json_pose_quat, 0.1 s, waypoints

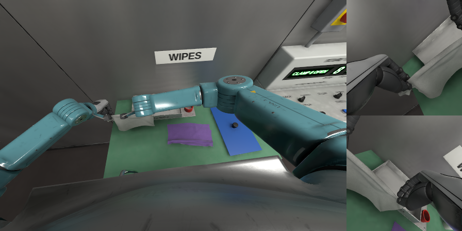R 442 75 159, 0 0 -100, 100 -1 0, 0, tips 16 39 123, 24 53 125, 6 52 125. L 444 274 159, 1 0 -100, -100 1 -1, 0, tips 14 -37 126, 24 -48 125, 7 -49 126. Base. Head -7 58. Camera 96 -8 666, 52 -6 -85, -12 -99 0
{"right": {"position": [0.442, 0.075, 0.159], "rotation": [0.002, 0.710, 0.704, 0.002], "gripper": 0.000, "thumb": [0.016, 0.039, 0.123], "index": [0.024, 0.053, 0.125], "middle": [0.006, 0.052, 0.125]}, "left": {"position": [0.444, 0.274, 0.159], "rotation": [0.003, -0.705, 0.710, -0.003], "gripper": 0.000, "thumb": [0.014, -0.037, 0.126], "index": [0.024, -0.048, 0.125], "middle": [0.007, -0.049, 0.126]}, "base": [0.000, 0.000, 0.000], "head": [-0.122, 1.018]}

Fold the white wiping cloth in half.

{"right": {"position": [0.401, 0.074, 0.124], "rotation": [0.002, 0.711, 0.703, 0.001], "thumb": [0.016, 0.047, 0.121], "index": [0.023, 0.049, 0.124], "middle": [0.006, 0.049, 0.123]}, "left": {"position": [0.403, 0.275, 0.124], "rotation": [0.003, -0.705, 0.709, -0.005], "thumb": [0.016, -0.054, 0.120], "index": [0.022, -0.043, 0.123], "middle": [0.006, -0.043, 0.123]}, "base": [0.000, 0.001, 0.000], "head": [-0.119, 1.018]}
